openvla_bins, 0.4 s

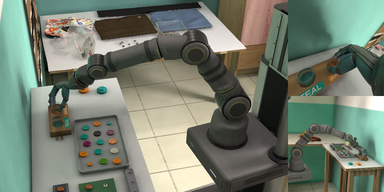R -299 35 1366, -35 92 19, -73 -39 56, 27, tips 13 19 104, 18 58 105, 3 58 105. Base. Camera 847, 0 -82 -57

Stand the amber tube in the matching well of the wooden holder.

127 124 126 128 128 128 96 128 119 129 128 135 129 128 133 129 128 128 128
